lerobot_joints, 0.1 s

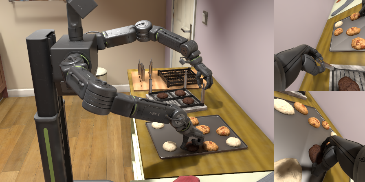R joints 100 69 -122 96 92 -30 -2, 541 -346 866, 0 0 -100, 89 45 0, 35, tips 13 7 94, 13 71 95, 5 37 62, -8 33 55, -18 33 49. L joints 103 16 -111 68 98 -43 16, 652 5 982, 0 0 -100, -80 60 0, 17, tips 12 -24 104, 20 -53 105, 5 -54 105, -8 -35 47, -18 -35 43. Torso joints 690. Camera 319 -1362 1551, 0 92 -39, 100 -1 -1
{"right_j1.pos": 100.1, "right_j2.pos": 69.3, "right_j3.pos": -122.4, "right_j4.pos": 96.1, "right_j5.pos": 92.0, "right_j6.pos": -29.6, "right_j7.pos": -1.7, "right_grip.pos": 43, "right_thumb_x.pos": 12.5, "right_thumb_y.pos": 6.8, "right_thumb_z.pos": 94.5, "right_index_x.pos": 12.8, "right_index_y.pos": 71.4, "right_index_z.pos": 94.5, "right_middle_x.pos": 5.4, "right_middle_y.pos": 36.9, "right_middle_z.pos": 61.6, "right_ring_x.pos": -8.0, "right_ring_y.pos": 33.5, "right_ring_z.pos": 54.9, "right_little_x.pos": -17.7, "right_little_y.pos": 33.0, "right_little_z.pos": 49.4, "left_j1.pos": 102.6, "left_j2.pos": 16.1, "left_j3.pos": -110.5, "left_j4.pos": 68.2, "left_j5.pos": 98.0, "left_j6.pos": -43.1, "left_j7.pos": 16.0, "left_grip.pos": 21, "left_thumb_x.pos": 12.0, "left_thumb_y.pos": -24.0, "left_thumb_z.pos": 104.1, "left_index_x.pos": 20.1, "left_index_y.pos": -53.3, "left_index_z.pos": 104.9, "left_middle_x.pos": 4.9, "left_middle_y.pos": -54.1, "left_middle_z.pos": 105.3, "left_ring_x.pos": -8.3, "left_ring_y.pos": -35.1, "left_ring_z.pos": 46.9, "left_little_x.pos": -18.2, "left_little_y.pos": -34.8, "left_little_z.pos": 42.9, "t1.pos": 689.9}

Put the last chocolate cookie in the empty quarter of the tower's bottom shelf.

{"right_j1.pos": 100.0, "right_j2.pos": 69.2, "right_j3.pos": -122.4, "right_j4.pos": 96.0, "right_j5.pos": 92.1, "right_j6.pos": -29.6, "right_j7.pos": -1.7, "right_grip.pos": 24, "right_thumb_x.pos": 12.6, "right_thumb_y.pos": 11.7, "right_thumb_z.pos": 94.1, "right_index_x.pos": 12.7, "right_index_y.pos": 66.3, "right_index_z.pos": 93.5, "right_middle_x.pos": 5.4, "right_middle_y.pos": 36.8, "right_middle_z.pos": 59.1, "right_ring_x.pos": -8.0, "right_ring_y.pos": 33.5, "right_ring_z.pos": 52.4, "right_little_x.pos": -17.7, "right_little_y.pos": 33.0, "right_little_z.pos": 47.4, "left_j1.pos": 107.4, "left_j2.pos": 19.6, "left_j3.pos": -109.0, "left_j4.pos": 72.2, "left_j5.pos": 100.1, "left_j6.pos": -47.1, "left_j7.pos": 15.8, "left_grip.pos": 32, "left_thumb_x.pos": 12.0, "left_thumb_y.pos": -20.1, "left_thumb_z.pos": 104.1, "left_index_x.pos": 20.0, "left_index_y.pos": -57.9, "left_index_z.pos": 104.9, "left_middle_x.pos": 4.9, "left_middle_y.pos": -58.7, "left_middle_z.pos": 105.3, "left_ring_x.pos": -8.3, "left_ring_y.pos": -34.0, "left_ring_z.pos": 51.6, "left_little_x.pos": -18.2, "left_little_y.pos": -33.3, "left_little_z.pos": 47.0, "t1.pos": 689.7}
